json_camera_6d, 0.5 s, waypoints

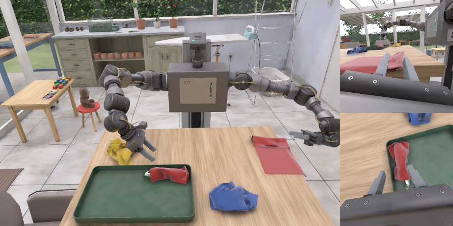R -73 172 1016, 67 66 34, -2 48 -88, 55. L 640 111 1243, -98 -15 -14, -11 -20 97, 34. Base. Camera 756, -4 -88 -48
{"right": {"position": [-0.073, 0.172, 1.016], "rotation": [0.745, -0.577, -0.336, -0.023, 0.481, -0.877], "gripper": 0.055}, "left": {"position": [0.640, 0.111, 1.243], "rotation": [0.173, -0.968, -0.183, -0.108, -0.203, 0.973], "gripper": 0.034}, "base": [0.000, 0.000, 0.000]}

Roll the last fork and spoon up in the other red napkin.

{"right": {"position": [-0.074, 0.171, 1.016], "rotation": [0.745, -0.577, -0.336, -0.023, 0.480, -0.877], "gripper": 0.055}, "left": {"position": [0.644, 0.125, 1.256], "rotation": [0.085, -0.925, 0.371, -0.172, 0.353, 0.920], "gripper": 0.034}, "base": [0.000, 0.000, 0.000]}
